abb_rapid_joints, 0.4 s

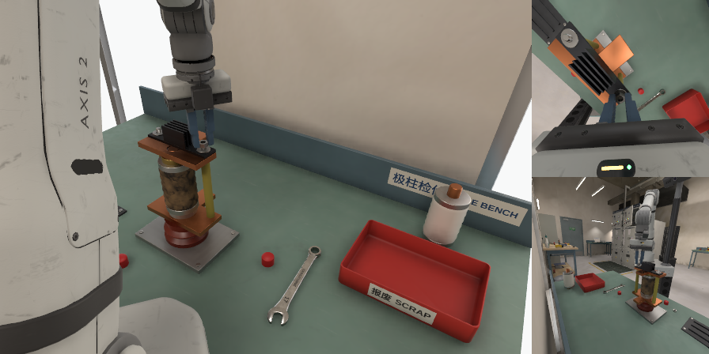R joints -70 23 104 0 52 -24, 231 478 269, 0 0 -100, 100 9 0, 16. Torso joints 526. Base. Camera 162 -135 594, 25 79 -56, 95 -30 0
MoveAbsJ [-70.5,23.3,104.4,-0.4,52.4,-24.2], vmax, fine, tool0;
g_MoveTo 16.1;
Set_torso [525.9];
Set_base [0.0,0.0,0.0];

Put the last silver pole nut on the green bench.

MoveAbsJ [-70.5,23.6,104.0,-0.3,52.8,-76.3], vmax, fine, tool0;
g_MoveTo 0.0;
Set_base [-0.1,0.0,0.0];
